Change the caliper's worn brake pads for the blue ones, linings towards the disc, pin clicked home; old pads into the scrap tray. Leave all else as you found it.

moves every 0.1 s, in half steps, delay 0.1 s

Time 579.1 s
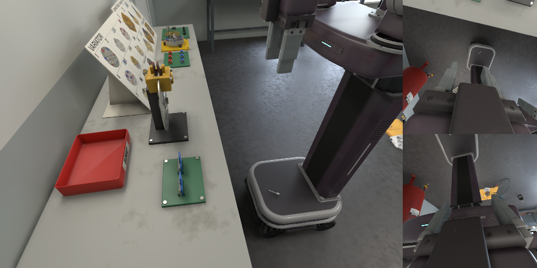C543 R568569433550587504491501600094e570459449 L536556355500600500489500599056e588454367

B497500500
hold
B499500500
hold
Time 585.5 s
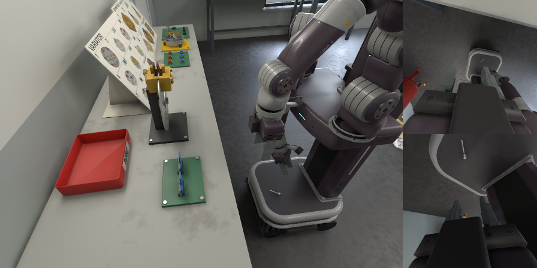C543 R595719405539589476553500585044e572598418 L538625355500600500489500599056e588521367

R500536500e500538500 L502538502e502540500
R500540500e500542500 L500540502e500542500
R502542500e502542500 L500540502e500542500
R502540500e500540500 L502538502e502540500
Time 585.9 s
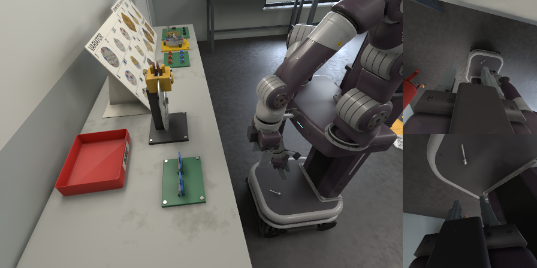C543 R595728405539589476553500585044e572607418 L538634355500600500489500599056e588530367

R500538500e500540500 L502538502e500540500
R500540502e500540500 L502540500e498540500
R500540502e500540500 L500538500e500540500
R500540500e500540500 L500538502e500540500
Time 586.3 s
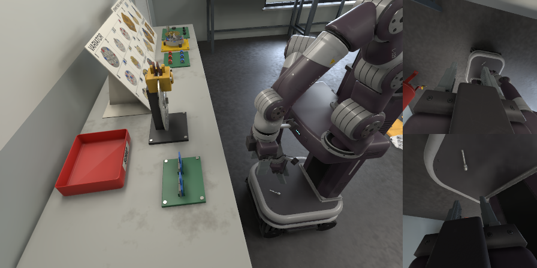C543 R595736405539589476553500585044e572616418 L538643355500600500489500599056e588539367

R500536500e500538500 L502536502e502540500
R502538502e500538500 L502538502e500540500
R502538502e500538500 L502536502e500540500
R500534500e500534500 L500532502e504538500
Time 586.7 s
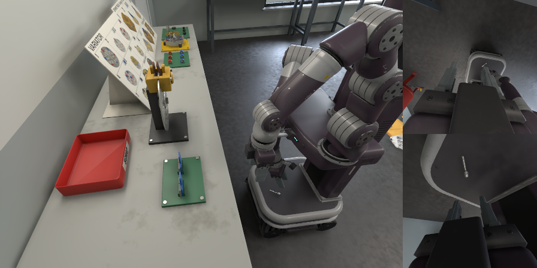C543 R596745405539589476553500585044e572624418 L538651355500600500489500599056e588548367

R500526500e500526500 L500526500e508536502
R500518500e500520500 L502520500e506526500
R500514500e500514500 L502512502e502516500
Re500508500 L502506502
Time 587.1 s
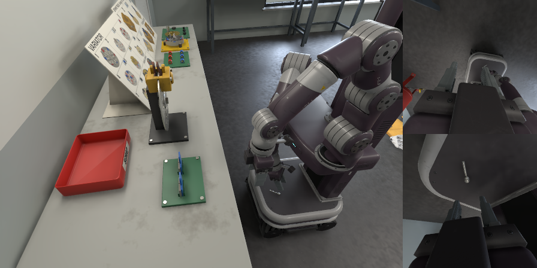C543 R595749405538589476553500585044e572629418 L538655355500600500489500599056e589554367

hold
R502500502
hold
hold
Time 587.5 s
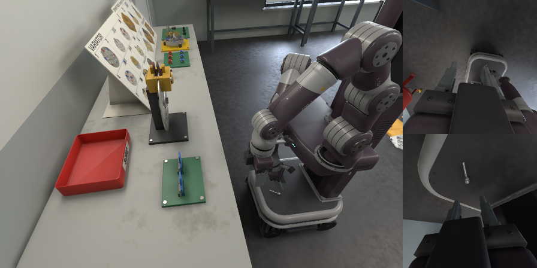C543 R596750405539589476553500585044e572629418 L538656355500600500489500599056e589554367

R500500500
Re495500490
Re487502477
Re482504471
Re482504469 Le498500500
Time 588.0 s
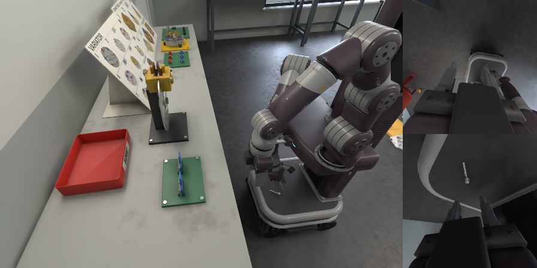C543 R596750405539589476553500585044e570630414 L538656355500600500489500599056e589553367

Re482506469
Re482506469 L500498502
Re482508471
Re484508473
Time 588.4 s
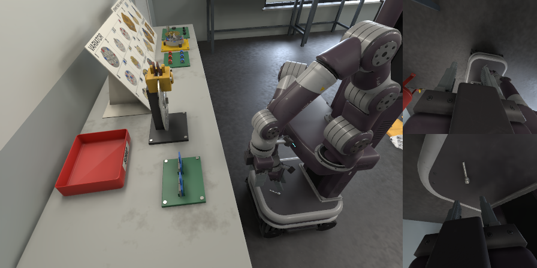C543 R595750405538589476553500585044e566631407 L538656355500600500489500599056e589554367

Re485508475
Re487508477
Re487510477 Le502502500
Re487510479 Le500498500
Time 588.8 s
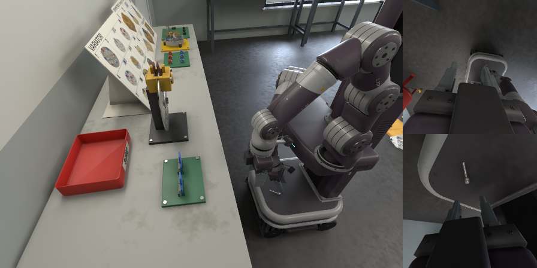C543 R595750405538589476553500585044e563632402 L538656355500600500489500599056e590554368

R502508500500500500486
R504524498500502502500
R504536496500502504500
R504542496502502504500
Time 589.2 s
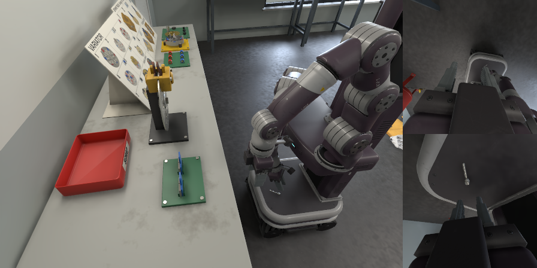C543 R596753405537590476554500584030e564637400 L538656355500600500489500599056e589554368

R504544496502502504500
R504544496502502506500
R502536498502502504500
R500526498
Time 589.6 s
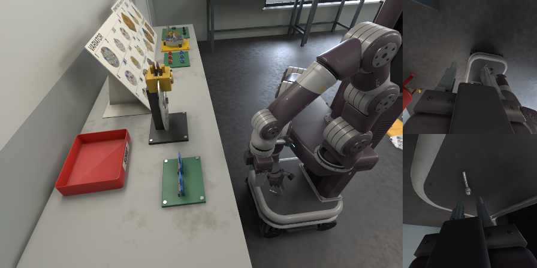C543 R597763404534591477555500584030e568645399 L538656355500600500489500599056e589554368

R500518498
R502514500500500502500
R500510500
R500506502
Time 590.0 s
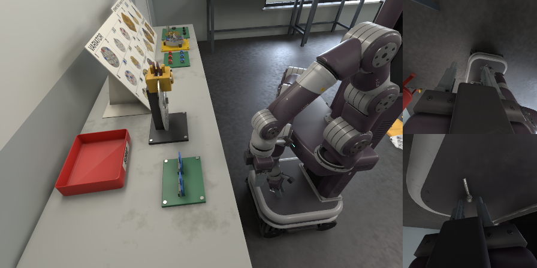C543 R597767404534591477555500583030e569648400 L538656355500600500489500599056e589554368

hold
hold
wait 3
R500500500 L502500500
R500502500 L502502500
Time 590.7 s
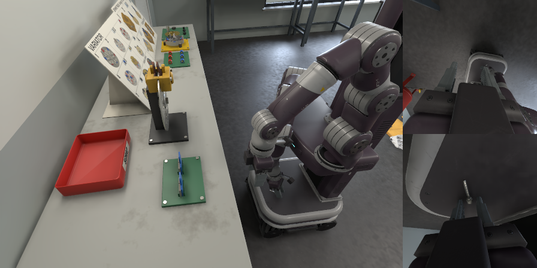C543 R597768404534591477555500583030e569649400 L538656355500600500489500599056e589554367

L500502502
hold
R502500502
hold
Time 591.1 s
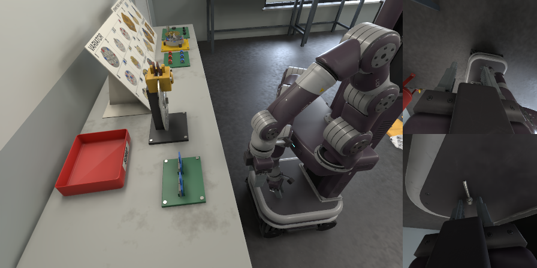C543 R597768404534591477555500583030e569649400 L538657355500600500489500599056e589554367

R500500500
hold
R500500500500500500470
hold
hold
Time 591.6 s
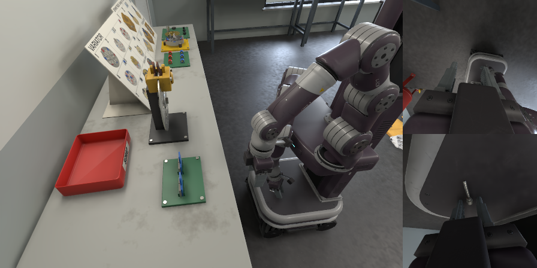C543 R597768404534591477555500583013e569649400 L538657355500600500489500599056e589554367

R500498502
hold
hold
R502488500
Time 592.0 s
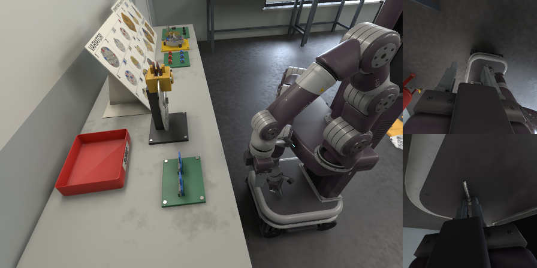C543 R597768404534591477555500583013e569649400 L538657355500600500489500599056e589554367

R500476500e495482490 Le500502500
R498468502
R496464504
R494452506
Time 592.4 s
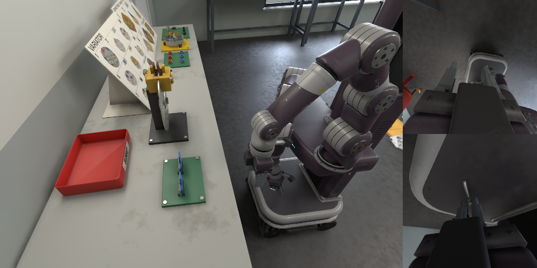C543 R596762404533592477555500583013e568644398 L538657355500600500489500599056e589554367

R490444507
R490450507
R494462506
R498478504
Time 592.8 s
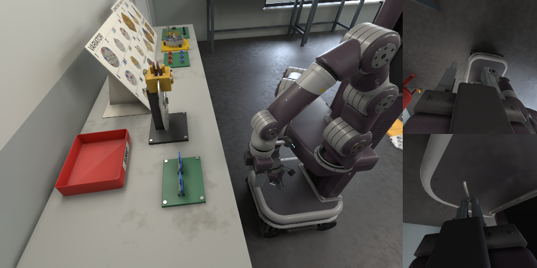C543 R594752405533591477555500583013e564634399 L538657355500600500489500599056e589554367

hold
hold
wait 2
R500496500 L502496502
R500490500e498492498 L502490502e500492500
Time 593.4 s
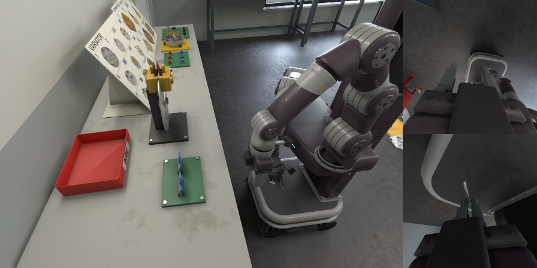C543 R594751406534591478555500583013e564633399 L538657355500600500489500599056e589554367

R500482500e498484498 L502482502e500482500
R502476502e500478500 L500476500e498476500
R502470500e500472502 L500470500e498472500
R500464500e500466500 L502464502e500466500
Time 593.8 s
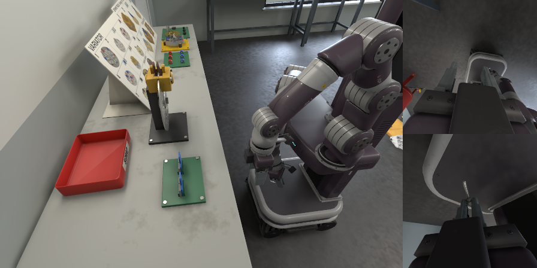C543 R594747406534591477555500583013e564628399 L538653355500600500489500599056e589550367

R500458500e500460500 L502456502e502460500
R500454502e500456500 L502452502e504458500
R500452502e500452500 L500450502e504458500
R500454500e500456500 L500452502e502460500
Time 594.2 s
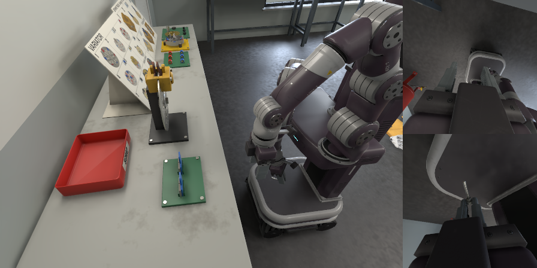C543 R594737405534591478555500583013e564618399 L538643355500600500489500599056e590541368

R502456500e500458500 L502456502e502460500
R502458500e500460500 L502460502e500460500
R500460500e500460502 L502458502e498460500
R500460502e500460502 L502458502e498460500
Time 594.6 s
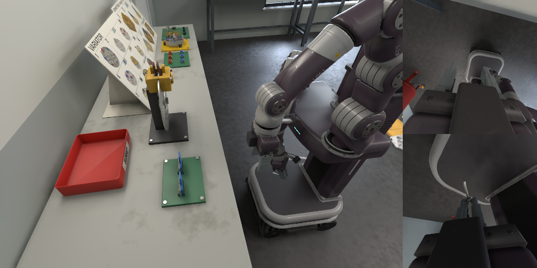C543 R594728405534591477555500583013e564609399 L538634355500600500489500599056e590532368

R500458502e498458500 L500456502e500460500
R500458502e500460500 L500460502e500460500
R502462500e500464500 L502462500e498462500
R502462500e500464500 L502462500e498462500
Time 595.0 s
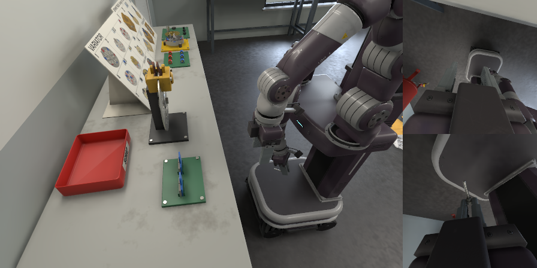C543 R594719405534591477555500583013e564600399 L538625355500600500489500599056e590523368

R500458502e500460500 L502458502e502460500
R500458500e498458500 L502456502e502460500
R500460500e500462500 L502458502e500460500
R502460502e500462500 L500460502e498460500
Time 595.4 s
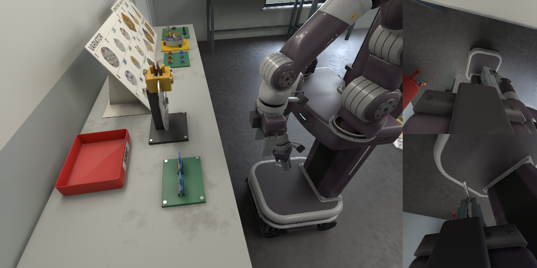C543 R594710405534591478555500583013e564591399 L538616355500600500489500599056e590514368

R500460502e500460500 L500460502e498460500
R500460500e500462500 L502460502e500460500
R500460500e500460500 L502458502e500460500
R502460502e500460500 L502458502e500460500
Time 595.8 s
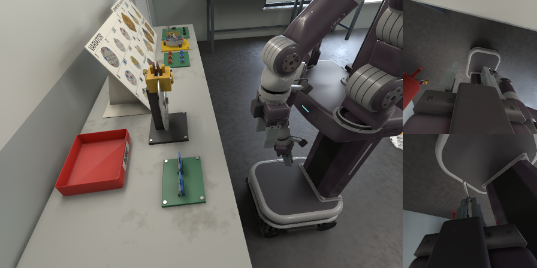C543 R594702405534591477555500583013e564583399 L538608355500600500489500599056e590506368

R502460502e500460500 L500458502e500460500
R502460502e500460500 L502460502e500462500
R500460500e500460500 L502460502e500462500
R500460500e500460500 L502460502e500462500
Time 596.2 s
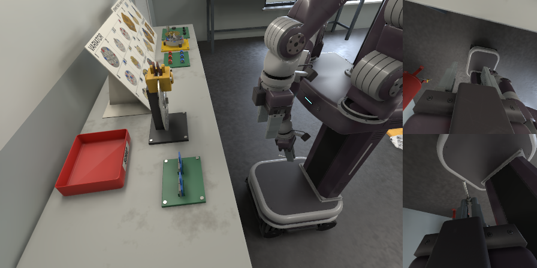C543 R594694405534591477555500583013e564576399 L538600355500600500489500599056e590499368

R500460500e500460500 L500458502e500462500
R502460502e500462500 L500460502e500462500
R502460502e500462500 L502460502e500462500
R500462502e498464500 L502462502e500462500
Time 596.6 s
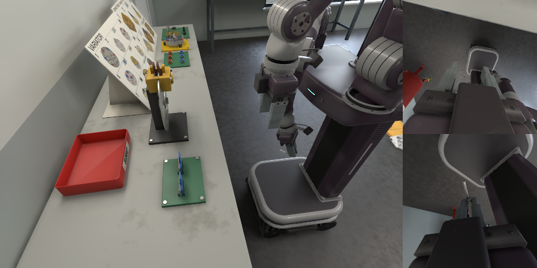C543 R594686405534591477555500583013e564568399 L538592355500600500489500599056e590491368

R500462502e498464500 L502462502e498462500
R502460500e500462500 L502460502e500460500
R502458500e502460500 L502458502e500460500
R500458502e500460502 L502458502e500460500
